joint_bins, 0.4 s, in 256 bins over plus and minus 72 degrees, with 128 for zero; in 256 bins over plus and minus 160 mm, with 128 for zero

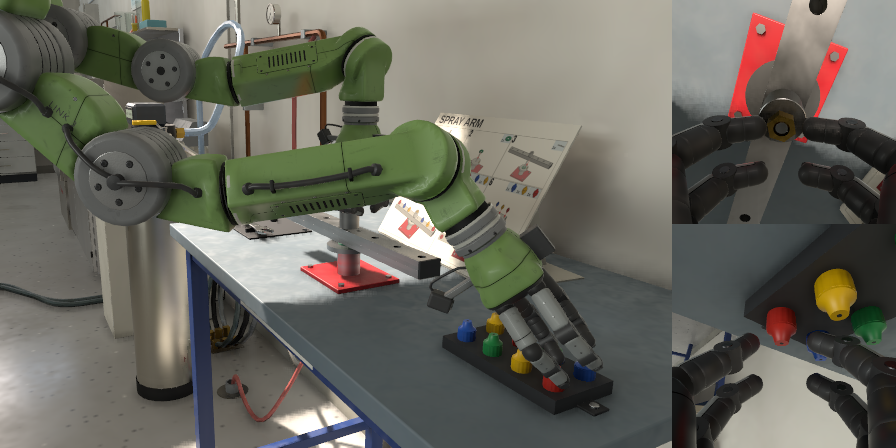R joints 32 4 32 64 150 72 85, 577 -547 54, 45 -45 -77, 71 71 0, 35, tips 18 -25 146, 18 25 146, -18 26 147, -18 -26 147. L joints -30 42 21 39 135 126 3, 588 -97 116, 0 0 -100, 95 30 0, 23, tips 18 19 131, 18 -20 131, -18 -19 131, -18 19 130. Torso joints 750. Base. Camera 86 -923 328, 47 85 -23, 88 -48 1

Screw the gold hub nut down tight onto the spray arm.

128 128 128 128 128 128 128 70 128 128 128 128 128 128 128 128 128 128 128 128 130 134 116 134 127 129 211 46 128 128 128 128 128 128 128 128 128 128 128 128 128 128 128 128
